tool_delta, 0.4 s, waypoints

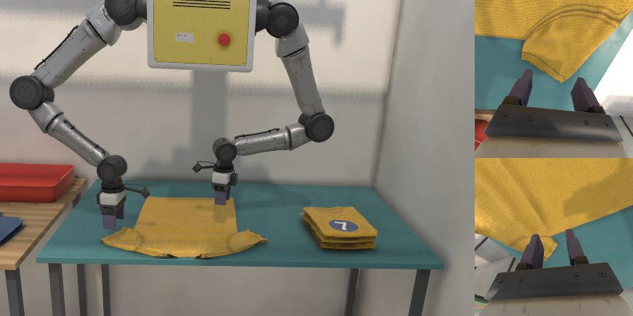R -24 559 1367, 0 100 0, 22 0 98, 41. L -364 602 1251, -1 100 0, -5 0 -100, 69. Base. Camera 668, 1 29 96, 100 -5 0

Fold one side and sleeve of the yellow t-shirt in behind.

R566548501500500550500 L493504489500500460500
